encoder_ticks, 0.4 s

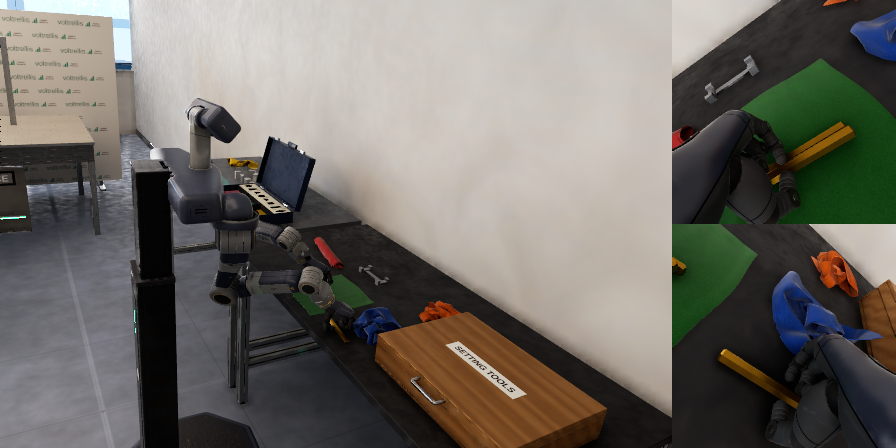R joints -76 32 106 117 -8 -75 -39, 424 -235 851, 0 0 -100, 100 -4 0, 13, tips 17 27 106, 17 67 108, 6 43 74, -10 41 66, -22 39 59. L joints 31 48 -92 102 16 -77 75, 469 16 864, 1 -16 -99, -100 -2 0, 2, tips 19 -33 107, 20 -57 108, 6 -45 63, -10 -43 56, -22 -42 51. Torso joints 597. Base. Camera -312 -1577 1799, 43 83 -35, 90 -43 8
1181,2410,3259,3380,1956,1190,1601,13,17,27,106,17,67,108,6,43,74,-10,41,66,-22,39,59,2402,2596,1004,3213,2227,1171,2903,2,19,-33,107,20,-57,108,6,-45,63,-10,-43,56,-22,-42,51,597,0,0,2048

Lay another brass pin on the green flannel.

1178,2410,3264,3374,1957,1199,1601,13,17,28,106,17,67,108,6,44,74,-10,41,66,-22,40,59,2403,2594,1002,3210,2224,1174,2903,0,19,-38,104,20,-50,103,6,-45,62,-10,-43,56,-22,-42,50,597,0,0,2048
